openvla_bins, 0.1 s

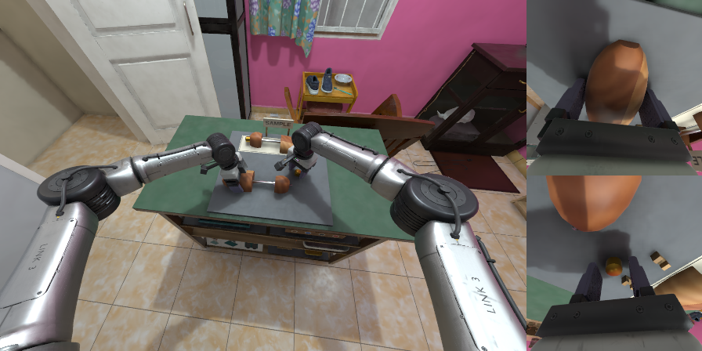R 137 -21 687, 0 56 83, -68 -60 41, 44. L -89 15 673, 25 57 78, 12 -82 56, 83. Camera 596, 0 -56 -83

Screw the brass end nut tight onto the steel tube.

128 130 130 128 128 128 119 128 128 128 128 128 128 117
